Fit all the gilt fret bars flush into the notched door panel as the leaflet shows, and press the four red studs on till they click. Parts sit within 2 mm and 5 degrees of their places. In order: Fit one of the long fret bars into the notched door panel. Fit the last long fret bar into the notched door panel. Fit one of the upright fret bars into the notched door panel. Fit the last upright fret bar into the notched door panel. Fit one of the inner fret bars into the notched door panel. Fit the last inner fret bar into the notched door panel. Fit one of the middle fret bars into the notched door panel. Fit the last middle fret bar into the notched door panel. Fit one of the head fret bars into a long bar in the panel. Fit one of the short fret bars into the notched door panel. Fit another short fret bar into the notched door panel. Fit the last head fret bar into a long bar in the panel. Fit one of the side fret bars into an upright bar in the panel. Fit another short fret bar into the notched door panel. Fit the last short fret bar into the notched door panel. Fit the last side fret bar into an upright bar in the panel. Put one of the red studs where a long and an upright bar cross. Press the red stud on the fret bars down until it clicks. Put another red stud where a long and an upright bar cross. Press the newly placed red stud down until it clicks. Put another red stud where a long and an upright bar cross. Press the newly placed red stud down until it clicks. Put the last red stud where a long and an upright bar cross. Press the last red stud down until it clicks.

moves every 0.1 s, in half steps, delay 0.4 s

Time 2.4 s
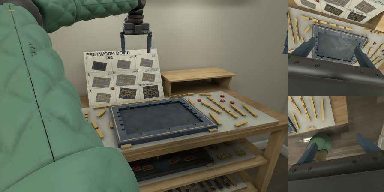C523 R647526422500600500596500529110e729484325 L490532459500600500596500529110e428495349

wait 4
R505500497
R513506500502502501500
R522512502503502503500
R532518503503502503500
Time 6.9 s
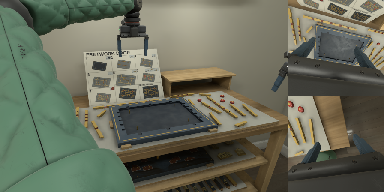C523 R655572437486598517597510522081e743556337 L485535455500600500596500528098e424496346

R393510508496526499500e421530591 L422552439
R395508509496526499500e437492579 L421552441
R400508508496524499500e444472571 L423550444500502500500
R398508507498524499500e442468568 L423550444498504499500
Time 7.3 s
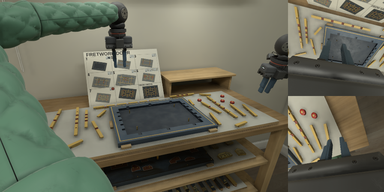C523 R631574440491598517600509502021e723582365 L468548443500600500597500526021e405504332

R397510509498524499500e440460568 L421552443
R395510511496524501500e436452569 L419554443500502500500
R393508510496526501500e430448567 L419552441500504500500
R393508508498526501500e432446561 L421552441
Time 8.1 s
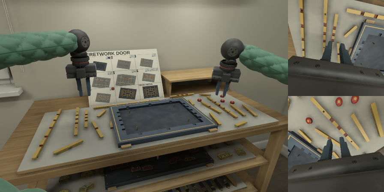C523 R587579445499599513594506466021e700568392 L435571420500600500598500522021e383517306

R397506509498524501500e405486547 L432528449
R397510509497524503500e397506545 L442526456
R397512509497524503500e392506541 L458532467499502502500
R399510510498524501500e396478536 L475530480
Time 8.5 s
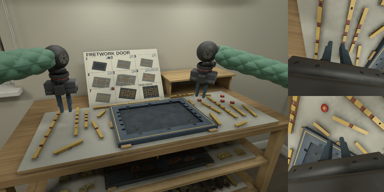C523 R564582447502599511586504449021e683559404 L418583408500600500598500520021e375525290

R399508510498524501500e402472529 L490514491
R397506509497526503500e392492527 L499502496500500500500
R398504507497526503500e391504522
R398504507497524503500
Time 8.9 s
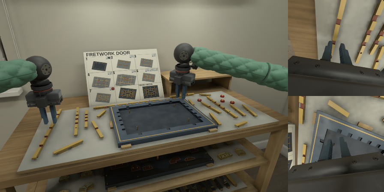C523 R541585450503600508575503433021e662556413 L406591400500600500598500518021e371530278

R395500511499524504500
R395496511499526504500
R397496509499526502500e384498503
R402496508499524502500e388496498
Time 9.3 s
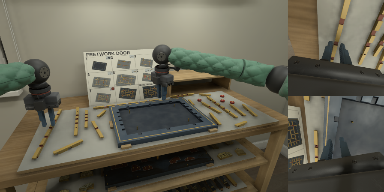C523 R515587452503600504558502419021e635552420 L405593399500600500598500518021e371532277

R406496508499524504500e393502494
R421506506499522504500
R443526504499518504500
R465532504499512502500
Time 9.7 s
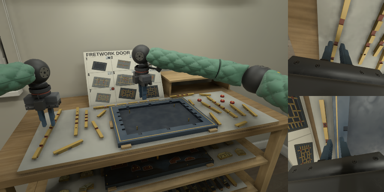C523 R495587455502600502543501410021e617552421 L405592399500600500598500518021e371532277

R489516503
hold
L503494497
hold
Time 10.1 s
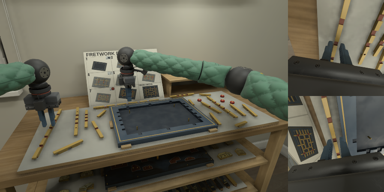C523 R478592456501600500528500404021e598553419 L405592399500600500598500518021e371531277

hold
hold
R503498503 L504494499
hold
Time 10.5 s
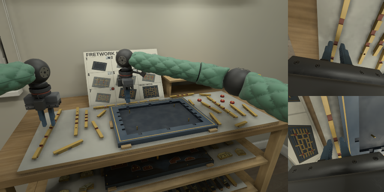C523 R478592456501600501528500404021e598554419 L405592399500600500598500518021e371531277

hold
hold
R502506499499500502500
R501516498
R502522499
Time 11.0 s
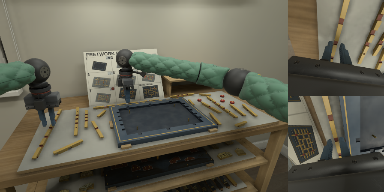C523 R478592457501600500528500404021e598554419 L405592399500600500598500518021e371531277

R502518499
R502510499
hold
hold
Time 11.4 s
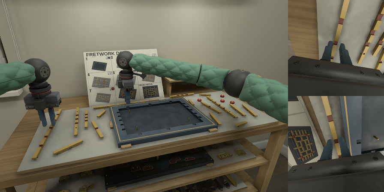C523 R477595457500600500528500404021e598555419 L405592399500600500598500518021e371531277

R502496499500500500479
hold
hold
hold
R502494499
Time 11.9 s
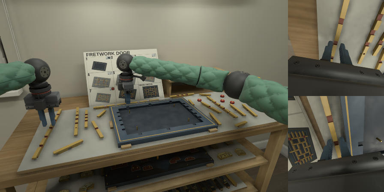C523 R478597457500600500528500404021e598557419 L405592399500600500598500518021e371531277

R502472499
R505450497e488474499
R520444487e508476500
R540452476
R560470468
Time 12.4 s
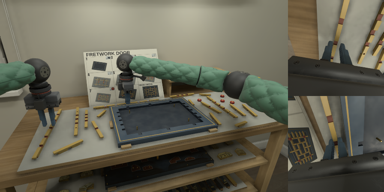C523 R478597457500600500528500404012e598557419 L405592399500600500598500518021e371531277

R574488461
R578496456
R576498456e566514501
R573500459498498499500e567508499
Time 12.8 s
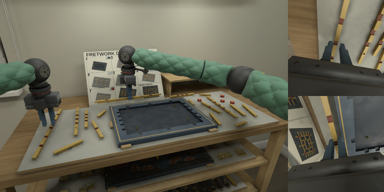C523 R483586454500600501528501404011e607552420 L405591399500600500598500518021e371531277

R565500463e555512497
R553514470e545520497
R537522480e526520497
R520520489
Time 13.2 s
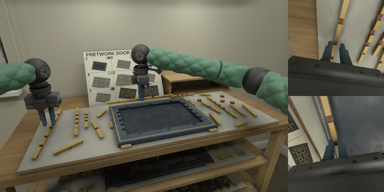C523 R498586446500600501528501404011e620554421 L405592399500600500598500518021e371531277

hold
hold
hold
R503500497500502500500 L503508497
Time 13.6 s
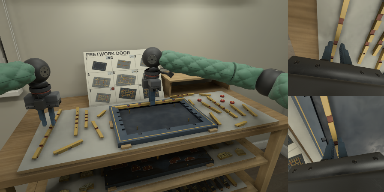C523 R509589439500600500529500404011e632556420 L405592399500600500598500518021e371531277

R503504497 L503520497
R501508498500502500500 L502522499
R500512500 L502518499
R502512499 L502508499
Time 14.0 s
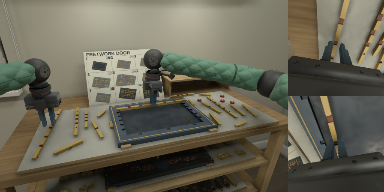C523 R510590439500600500529500404011e633556420 L405593399500600500598500518021e371532277

R502512499 L502500499
R502512499
R502512499
R502506499
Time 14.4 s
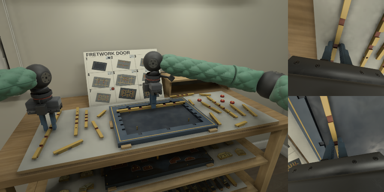C523 R509593439500600500528500404011e633558420 L405597399500600500598500518021e370533277

hold
hold
R502504499500500500510 L502498501500500500479
hold
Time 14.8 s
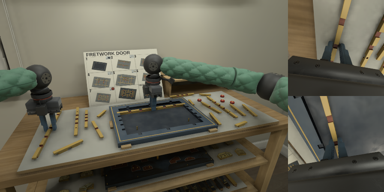C523 R510595439500600500528500404012e633559420 L405597399500600500598500518021e370533277

L502496499
hold
hold
hold
R501484498 L501482498
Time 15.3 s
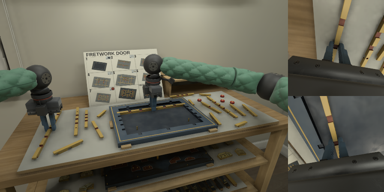C523 R510596439500600500528500404021e633560420 L405597399500600500598500518012e370533277

R501458498 L501458498
R513444500499494502500 L517444499500508500500e507480519
R533458501501480502500 L544444500500520500500
R555478506500470500500 L572456502499528502500
R571490508500466500500e550500492 L593480502499532502500
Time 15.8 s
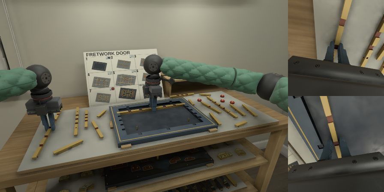C523 R509595439500600500528500404022e633559420 L405596399500600500598500518011e370533277

R579496509500462500500e562498489 L603494505500536500500
R581498507500462500500 L607498504501538498500e518490558
R579498509500462500500 L608498503499536498500
R581494509500462500500 L608492503500536500500
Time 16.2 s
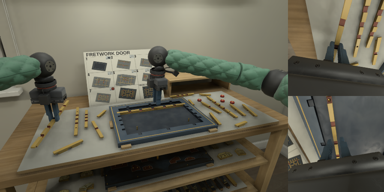C523 R516587440500600500540500408022e639556419 L414586399500600500600500505011e372529280

R583498508500462500500 L608498503500538500500e524494568
R579498509500462500500 L605498504500536500500e528490569
R581498509498460499500 L608498503500536500500e532490574
R581498509498462499500 L608498503501538498500e536492575
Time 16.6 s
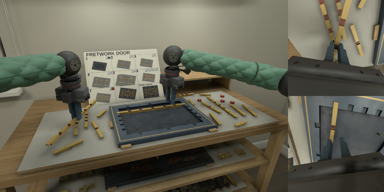C523 R532586442499600500565501424022e654555416 L436585401500600500598500478011e375526290

R581496509500462500500 L607496504501538498500e541492579
R579498507501462498500 L606496502500536500500e543494579
R581496509501462498500 L608496503500536500500e547494581
R579496509500462500500 L605496504500536500500e550494579
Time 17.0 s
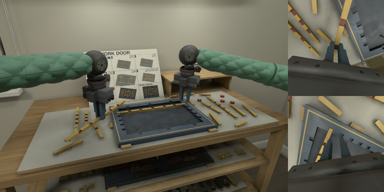C523 R550587444499600500584501446022e670556410 L459586401499600500588501452011e380523303

R579498509500464500500 L603498503500536500500e552498578
R577496508500464500500 L603498503501536498500e556500577
R575496508500462500500 L601498503501536498500e559502576
R571496506500460500500 L595496503501536498500e558504571
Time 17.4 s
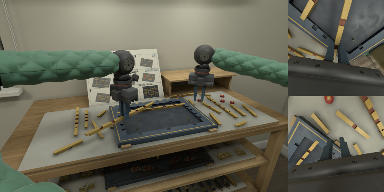C523 R568587446500600500596500473022e684556403 L483585402499600500571501429011e389520319

R557508504501466498500 L577504502500532500500e551510561
R543526502501474498500 L556520500500526500500e542518550
R523530500500482500500 L532524499501516498500e524520530
R508512500 L513512498501508498500
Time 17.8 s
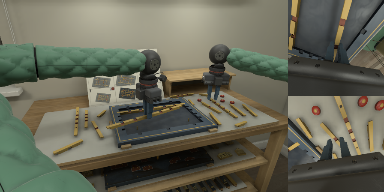C523 R587587449499600500600501505022e700555393 L508586404500600500546500411011e404518338

hold
R499494496
hold
hold
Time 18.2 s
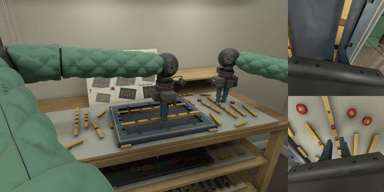C523 R595591450499600500598501522022e704557390 L519589404500600500531500405011e409519344

hold
R494496498 L495498496
hold
R495496496
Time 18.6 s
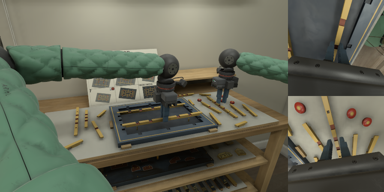C523 R595592450499600500597501523022e705557389 L520589404500600500529500404011e409519344

hold
hold
R501508498 L501502498
R501520498 L501506498500502500500
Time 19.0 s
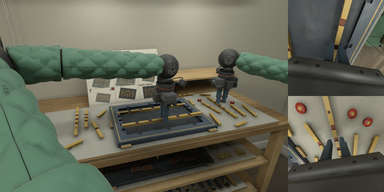C523 R595592450500600500597501522022e704557390 L519590404500600500529500404011e409520344

R501524498501500498500 L501510498
R499520498 L501512498
R499508498 L499514498
L499514498
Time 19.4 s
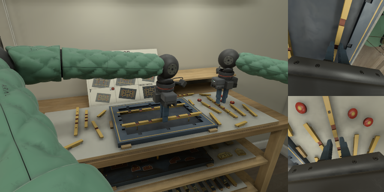C523 R595593450500600500597501523022e704558390 L519590404500600500529500404011e409520344

L499514498
R499496498 L499512498500500500500
hold
L499502498
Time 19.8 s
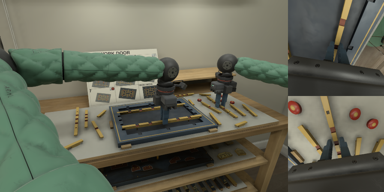C523 R595597450500600500597500523022e704559389 L519594404500600500528500404011e409522345

hold
hold
R499496498500500500478 L499502498500500500510
hold
hold
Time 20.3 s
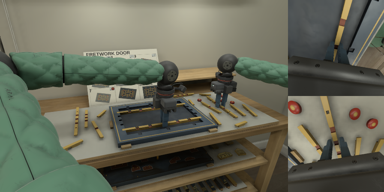C523 R595597450500600500597500523022e704559389 L519595404500600500528500404011e409523345

hold
R499482498 L499484498
R499458498 L499456498
R485446494 L490444499500494500500e502476494
R461448482 L470460502500482500500e490482485
